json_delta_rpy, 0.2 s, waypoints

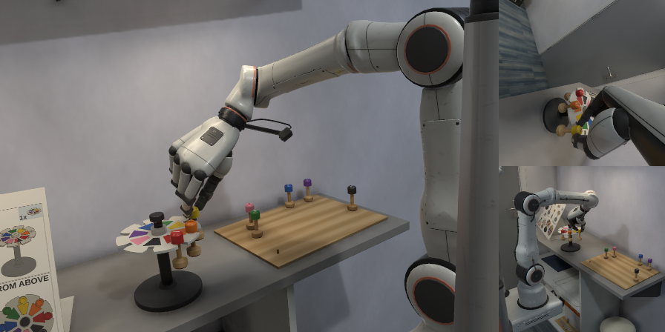R 527 213 167, 42 20 -89, -43 90 0, 7, tips 22 47 176, 23 86 178, 9 64 89, -14 60 80, -31 59 72. Base. Camera -257 548 469, 82 -51 -26, -55 -83 -10

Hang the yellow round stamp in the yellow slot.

{"arm": {"position": {"x": -7.3, "y": 22.4, "z": -0.9}, "rotation": {"roll": 0.0, "pitch": -0.1, "yaw": 0.0}, "grip": 0.00, "thumb": {"thumb_x": 1.1, "thumb_y": 13.7, "thumb_z": -3.9}, "index": {"index_x": 1.2, "index_y": -12.3, "index_z": -3.7}, "middle": {"middle_x": 0.3, "middle_y": -0.6, "middle_z": 0.3}, "ring": {"ring_x": -0.2, "ring_y": 0.3, "ring_z": -0.4}, "little": {"little_x": 0.7, "little_y": -0.3, "little_z": 0.5}}, "base": {"forward": 0.0, "left": 0.2, "turn_left": 0.0}}
